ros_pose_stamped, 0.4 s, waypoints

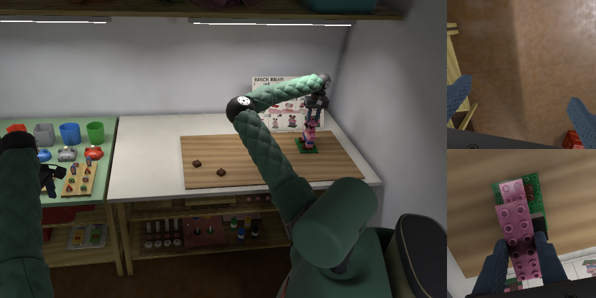R 59 -1047 175, 0 0 -100, 96 27 0, 31. L 865 -52 326, 0 0 -100, 0 100 0, 110. Base. Camera 268 564 1071, 12 -81 -58, -98 -18 6
right_pose: {position: {x: 0.0586, y: -1.0471, z: 0.1754}, orientation: {x: -0.606, y: -0.795, z: -0.001, w: 0.001}}
right_gripper: {position: 0.0306}
left_pose: {position: {x: 0.8649, y: -0.0516, z: 0.3261}, orientation: {x: 0.000, y: -1.000, z: -0.001, w: 0.001}}
left_gripper: {position: 0.1100}
base: {forward: 0.0000, left: 0.0000, turn_left: 0.000}

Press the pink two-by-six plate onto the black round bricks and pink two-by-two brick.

right_pose: {position: {x: 0.0584, y: -1.0462, z: 0.1700}, orientation: {x: -0.606, y: -0.795, z: -0.001, w: 0.000}}
right_gripper: {position: 0.0000}
left_pose: {position: {x: 0.8648, y: -0.0513, z: 0.3262}, orientation: {x: 0.000, y: -1.000, z: -0.001, w: 0.001}}
base: {forward: 0.0001, left: 0.0000, turn_left: 0.000}
